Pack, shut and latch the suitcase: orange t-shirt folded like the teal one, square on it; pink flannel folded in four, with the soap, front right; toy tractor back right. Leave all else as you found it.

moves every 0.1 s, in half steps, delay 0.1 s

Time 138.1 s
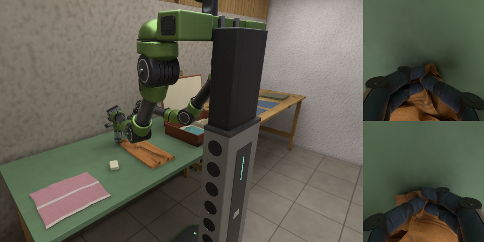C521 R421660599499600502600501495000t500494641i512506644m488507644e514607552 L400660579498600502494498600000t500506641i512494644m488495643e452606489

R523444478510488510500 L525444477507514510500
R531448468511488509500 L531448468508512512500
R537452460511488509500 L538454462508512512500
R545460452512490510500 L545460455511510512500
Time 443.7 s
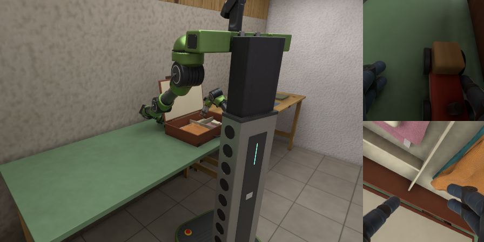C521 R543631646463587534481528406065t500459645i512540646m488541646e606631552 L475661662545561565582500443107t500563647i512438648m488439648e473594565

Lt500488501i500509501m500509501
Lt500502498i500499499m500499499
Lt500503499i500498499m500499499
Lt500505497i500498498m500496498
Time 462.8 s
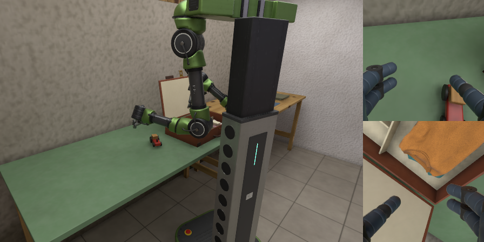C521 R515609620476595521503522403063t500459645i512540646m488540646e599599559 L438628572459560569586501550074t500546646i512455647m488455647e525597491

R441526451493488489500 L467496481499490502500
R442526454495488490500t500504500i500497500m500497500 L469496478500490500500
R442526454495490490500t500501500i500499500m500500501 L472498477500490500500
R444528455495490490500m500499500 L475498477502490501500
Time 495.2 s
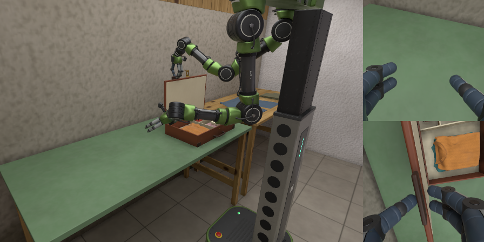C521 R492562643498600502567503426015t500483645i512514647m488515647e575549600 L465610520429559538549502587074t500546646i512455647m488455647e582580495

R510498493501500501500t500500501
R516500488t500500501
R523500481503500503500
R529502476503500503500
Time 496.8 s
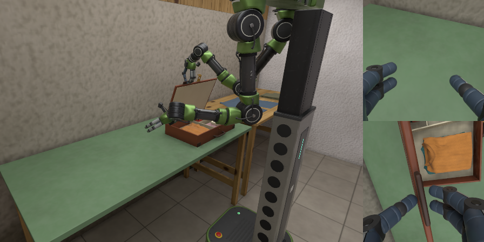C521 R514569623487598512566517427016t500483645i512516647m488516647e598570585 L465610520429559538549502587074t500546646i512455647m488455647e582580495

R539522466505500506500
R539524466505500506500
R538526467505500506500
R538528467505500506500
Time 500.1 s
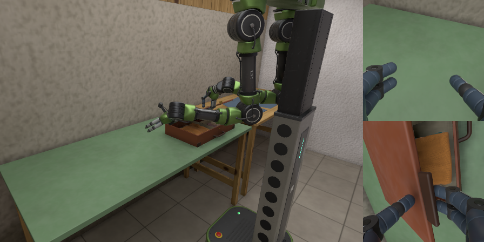C521 R543608595469591529560542432024t500479646i512520647m488522647e656580575 L465610520429559538549502587074t500546646i512455647m488455647e582580495

R517548486504500504500
R515548489504500504500t500498500i500502499m500499499
R515550489503500506500m500499499
R512550489504500504500t500498500i500502500m500500499
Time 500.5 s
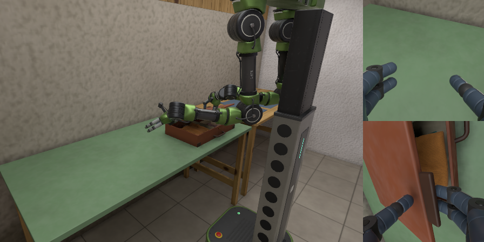C521 R546617593467589531559545433028t500477646i512522646m488523647e660579576 L465610520429559538549502587074t500546646i512455647m488455647e582580495

R510550490504500504500t500499500i500501500m500500499
R510550490504500504500t500498500i500502500m500501499
R510550493504500504500
R507548493503498506500t500498500m500500499
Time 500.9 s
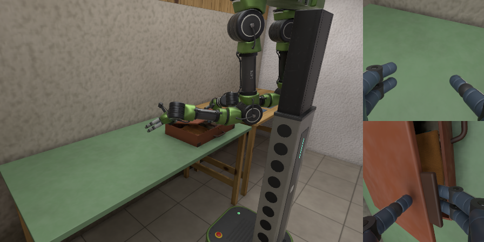C521 R547626592464587534557549434032t500475646i512524647m488525646e662579578 L465610520429559538549502587074t500546646i512455647m488455647e582580495

R506542495i500501500
R504534496503500503500
R503524497503500503500
R501516499m500498500
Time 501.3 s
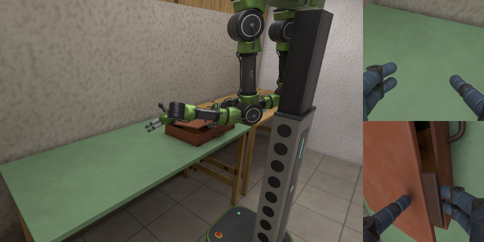C521 R548632591462586535557551435035t500474646i512525647m488526646e662579578 L466610520429559538549502587074t500546646i512455647m488455647e582580495

hold
Rm500497500
hold
Rm500496500
Ri500499500
hold
R501502501
R501506501t500499500i500500499
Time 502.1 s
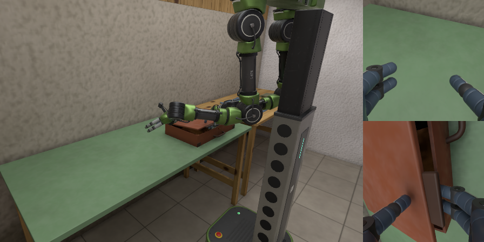C521 R548634591462586535557551436035t500474646i512525647m488526647e662579578 L465610520429559538549502587074t500546646i512455647m488455647e582580495

R501510501501500501500i500501500
R503512500t500499500m500498499
R503514500
R503516500501500501500t500499500i500501500
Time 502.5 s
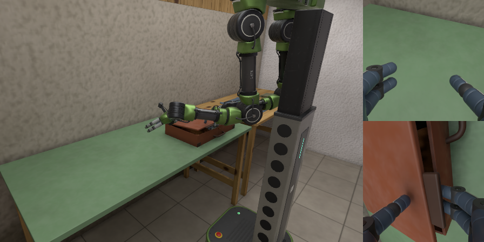C521 R548635591461585536556552436036t500473646i512526647m488526647e662579578 L465610520429559538549502587074t500546646i512455647m488455647e582580495

R500516500
R501516499501500501500t500499500m500499499
R501514499
R503512500501500501500
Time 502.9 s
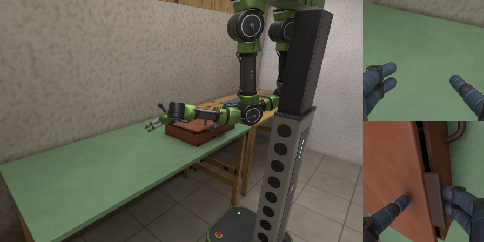C521 R548638591461585536556553436037t500472646i512527647m488527646e661579578 L465610520429559538549502587074t500546646i512455647m488455647e582580495

R501510501
R501508501t500499500i500501500m500499500
R500506500
R501506499m500499500
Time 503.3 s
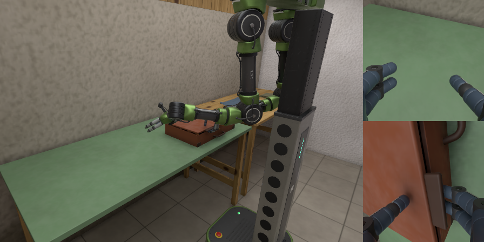C521 R548640592461584537556554437039t500472646i512527647m488528646e661579578 L465610520429559538549502587074t500546646i512455647m488455647e582580495

R501506499
R503506500
R501504501501500501500
hold
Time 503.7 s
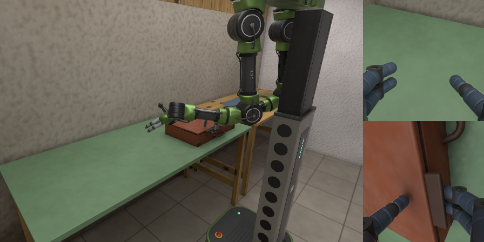C521 R548642591460584537556554437040t500471646i512528647m488528647e661579578 L465610520429559538549502587074t500546646i512455647m488455647e582580495

hold
R501498499
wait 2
R501500499
R503502497t500498500i500502500m500499500
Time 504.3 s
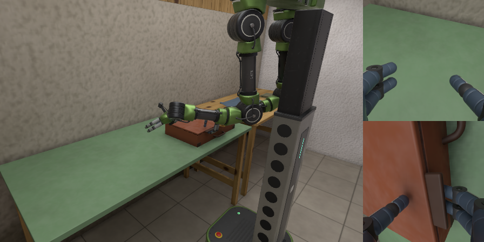C521 R548642592460584537555555437040t500471646i512528647m488529647e660579578 L465610520429559538549502587074t500546646i512455647m488455647e582580495

R504504496m500499500
R506504497t500496500i500504500m500502500
R509502495m500502500
R512502492m500503500
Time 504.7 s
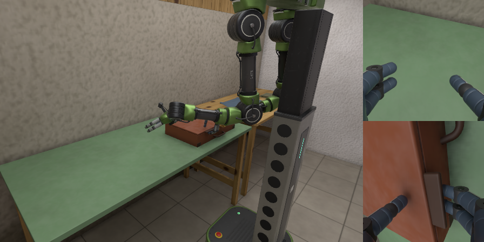C521 R549643591460584537555555437045t500468646i512531647m488530647e661579578 L465610520429559538549502587074t500546646i512455647m488455647e582580495

R515500489
R516500488
R522498485
R527494485t500501500m500499500
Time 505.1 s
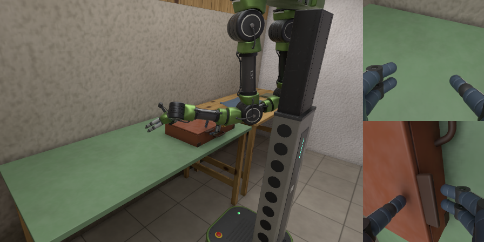C521 R551643589460584537555555437047t500467646i512532647m488532647e662579580 L465610520429559538549502587074t500546646i512455647m488455647e582580495

R531484493497500500500t500505499i500497499m500496499
R532474503496500496500t500504500i500497500m500496500
R532462514495500494500t500503500m500498500
R532456522495500494500t500506498i500495499m500495499
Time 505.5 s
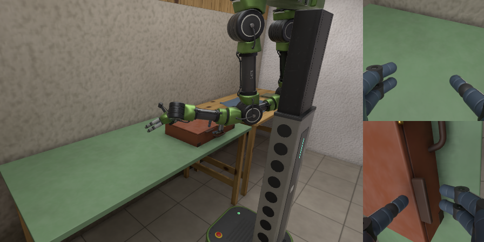C521 R556639589462585536556552436041t500471645i512530646m488528646e667577582 L465610520429559538549502587074t500546646i512455647m488455647e582580495

R533458527t500503500i500495500m500496500
R536466527497500497500t500504500m500496500
R537476528t500502501i500496501m500497501
R539484530t500501500i500499500m500499500
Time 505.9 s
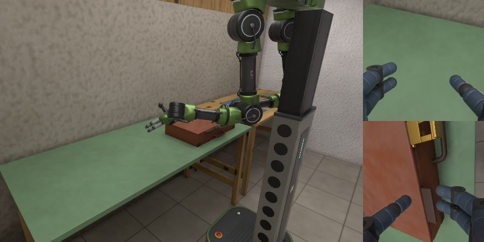C521 R562633594463587534557550435032t500475645i512525646m488524646e675575581 L466610520429559538549502587074t500546646i512455647m488455647e582580495

R543490531t500506499i500496499m500495499
R545490534t500504500i500495500m500495500
R547492536t500504500
R548494537t500503501i500496501m500496501
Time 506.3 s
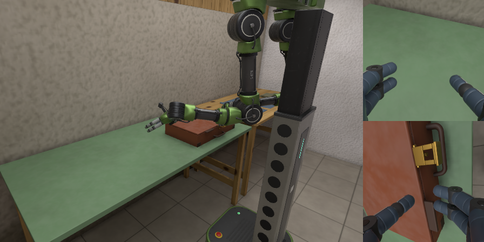C521 R570631599463587533558549435023t500480645i512520646m488520646e684571578 L466610520429559538549502587074t500546646i512455647m488455647e582580495

R547496536t500500501i500499500m500499500
R541496533t500504499i500497499m500497499
R532498525t500502500i500497500m500498500
R522498518t500505498i500496499m500496499
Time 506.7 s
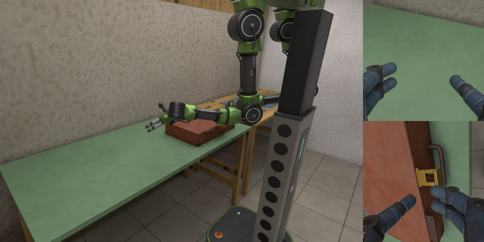C521 R577631605463587533557549435017t500483645i512517646m488517646e690567572 L466610520429559538549502587074t500546646i512455647m488455647e582580495

Rt500509497i500493498m500493498
R506500503t500501500i500499500m500499500
Rt500497502i500501501m500502501
Rt500495502
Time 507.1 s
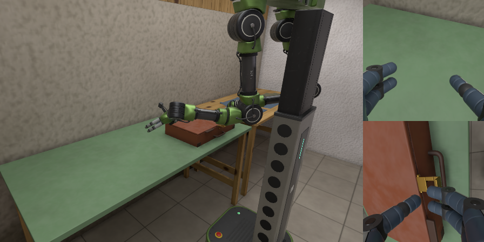C521 R578631606463587534557550435011t500486644i512514646m488514646e691567570 L466610520429559538549502587074t500546646i512455647m488455647e582580495

Rm500502501
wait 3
R499500499
hold
hold
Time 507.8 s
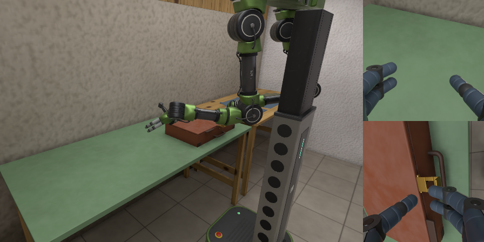C521 R578631606463587534557550435015t500483645i512515646m488516647e691567570 L466610520429559538549502587074t500546646i512455647m488455647e582580495

R500500500
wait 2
Rt500499500i500501500
R500498500
R497498503t500498500i500503500m500502500
R497496506503498500500t500498500
R496496507504496502500t500496500i500504500m500504500
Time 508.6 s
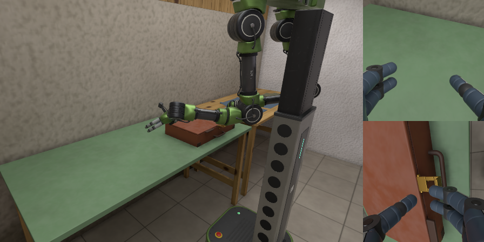C521 R578631607463587534557550435018t500482645i512517646m488517647e691567569 L466610520429559538549502587074t500546646i512455647m488455647e582580495

R494494508507496502500
R491494508507496502500t500495500i500505500m500505500
R491494508507494502500
R491496508507494502500t500495500i500505500m500505500
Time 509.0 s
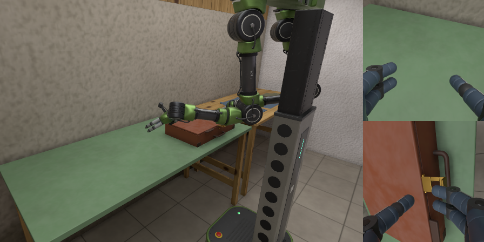C521 R576630608462585536559552438027t500477645i512521647m488521647e690567568 L466610520429559538549502587074t500546646i512455647m488455647e582580495

R494496508506494503500t500497500
R493498507506496503500t500496500i500505500m500505500
R493498507506496503500t500497500
R491498508506496503500t500495500i500505500m500505500
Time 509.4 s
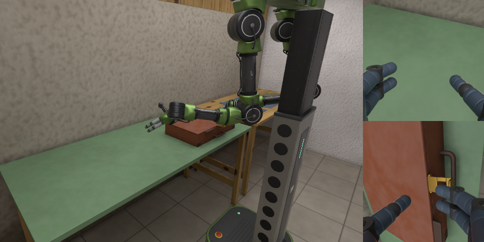C521 R575629610459583538560555442036t500473645i512526647m488526647e690568567 L466610520429559538549502587074t500546646i512455647m488455647e582580495

R491498508
R491500508t500495500i500505500m500505500
R491500508
R491502508t500495500i500505500m500505500
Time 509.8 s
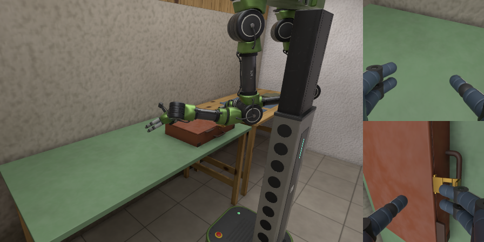C521 R573629611458582539560557444046t500468645i512531647m488531647e688568565 L466610520429559538549502587074t500546646i512455647m488455647e582580495

R493502507
R494502505t500495500i500505500m500505500
R494502505
R496502504t500496500i500504500m500504500
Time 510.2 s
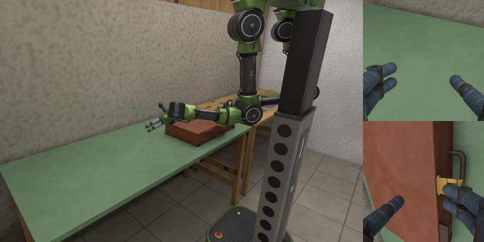C521 R572630612458582539560557444056t500463645i512536647m488536647e687569564 L466610520429559538549502587074t500546646i512455647m488455647e582580495

R497504503
R499506501
R499510501
R500512503
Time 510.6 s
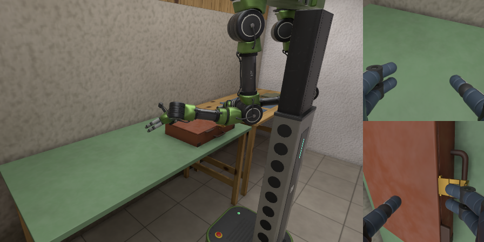C521 R571630613458582539560557444061t500460645i512539647m488538647e686570564 L466610520429559538549502587074t500546646i512455647m488455647e582580495

R500512500
R500512500
R501514499
R501514499
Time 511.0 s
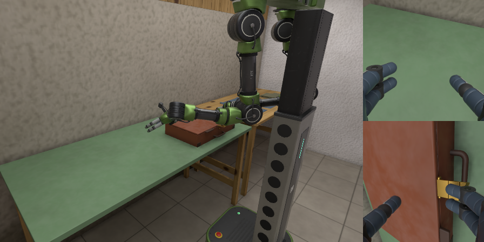C521 R571633613458582539560557444062t500460645i512539647m488539647e685570564 L466610520429559538549502587074t500546646i512455647m488455647e582580495

R501514499
R500514500
R500514500
R500514500
